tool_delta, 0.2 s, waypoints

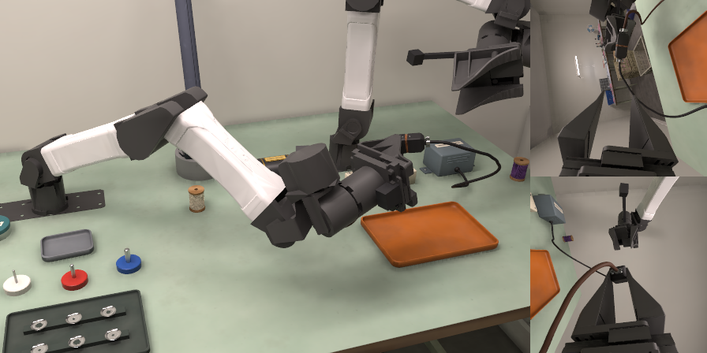R 203 413 811, 79 -23 57, -25 -97 -5, 24. L 319 367 895, -33 26 -91, 33 93 15, 45. Camera 1403, 0 50 87, 100 0 0

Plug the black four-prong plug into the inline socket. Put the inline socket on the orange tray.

R495494503502497498495 L500500500500500500499
